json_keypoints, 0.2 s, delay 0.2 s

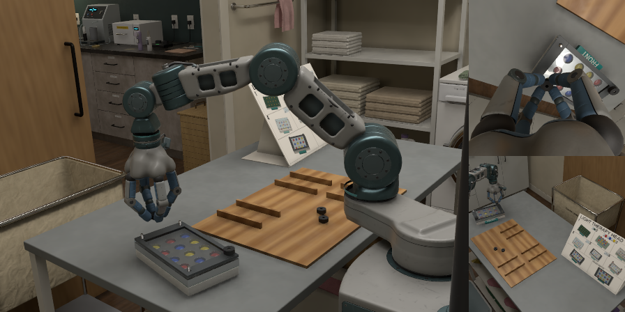R 624 176 113, -1 0 -100, -93 37 1, 18, tips 0 -18 157, 18 0 157, 0 18 157, -18 0 157. Base. Camera -276 959 634, 61 -73 -32, -78 -63 -5
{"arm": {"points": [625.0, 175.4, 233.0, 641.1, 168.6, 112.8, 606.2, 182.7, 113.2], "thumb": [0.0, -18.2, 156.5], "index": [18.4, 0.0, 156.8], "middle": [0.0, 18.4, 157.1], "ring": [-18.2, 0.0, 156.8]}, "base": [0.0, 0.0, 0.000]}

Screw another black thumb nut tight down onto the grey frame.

{"arm": {"points": [646.4, 202.3, 210.3, 658.2, 203.1, 90.3, 635.3, 201.3, 90.2], "thumb": [0.0, -8.4, 151.7], "index": [1.7, 0.0, 147.8], "middle": [0.0, 0.6, 147.9], "ring": [-1.4, 0.0, 147.8]}}
